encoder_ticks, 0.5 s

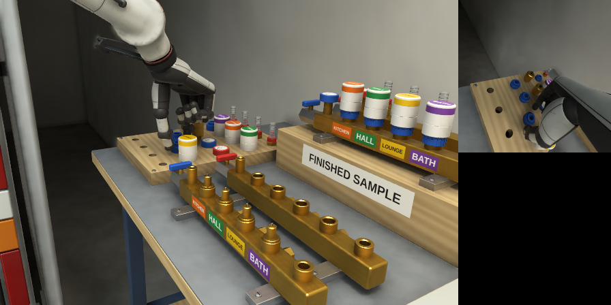R joints 2 7 111 16 35 -48, 640 51 921, -1 0 -100, 95 32 -1, 26, tips 21 33 176, 22 100 178, 9 62 105, -14 57 94, -30 55 85. Torso joints 403. Base. Camera 153 -672 1202, 62 70 -34, 75 -66 2
2066,2125,3310,2232,2443,1507,26,21,33,176,22,100,178,9,62,105,-14,57,94,-30,55,85,403,0,0,2048

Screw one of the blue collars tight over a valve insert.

2066,2132,3320,2251,2424,1497,20,21,37,176,21,96,178,9,61,105,-14,57,94,-30,55,84,403,0,0,2048
